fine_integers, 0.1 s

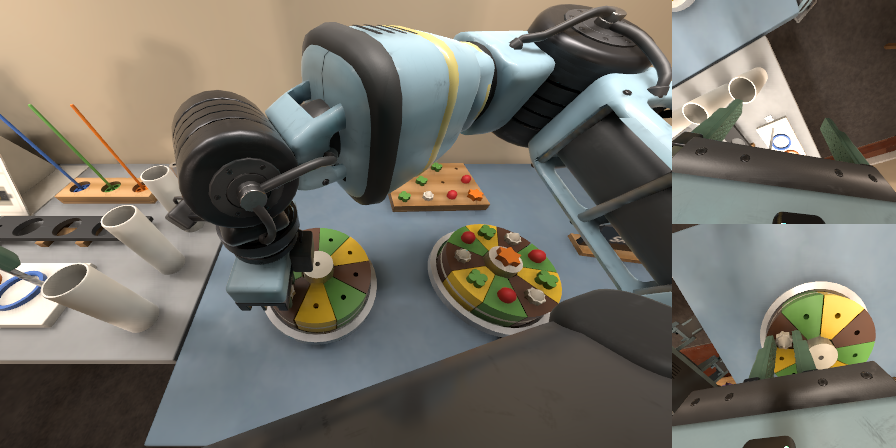R 360 10 83, 0 1 -100, 96 -27 0, 24. L 380 309 194, -1 0 -100, -58 81 0, 110. Base. Head -16 50. Camera 214 -21 381, 62 -18 -77, -28 -96 0
36002,1021,8339,-25000,-18867,-81,2381,37962,30856,19413,9589,-29831,30,11000,0,0,0,-2808,8714

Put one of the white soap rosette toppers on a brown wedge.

35974,925,7739,-24994,-18875,-74,1847,37962,30874,19411,9588,-29832,28,11000,0,-2,0,-2808,8711
